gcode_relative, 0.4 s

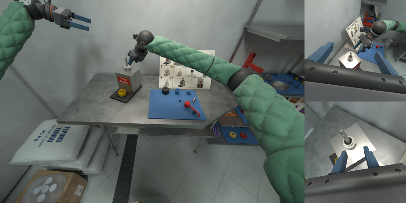R 864 162 238, 47 47 -75, 72 -70 1, 44. L 811 361 454, 33 -89 -32, -94 -31 -13, 110. Base. Camera 147 9 542, 74 2 -68, 4 -100 0

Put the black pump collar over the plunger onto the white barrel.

T1 G91 G1 X-10.2 Y-81.7 Z-56.9 A-10.7 B10.1 C6.3 S59.7
T2 G91 G1 X0.7 Y-0.5 Z-0.3
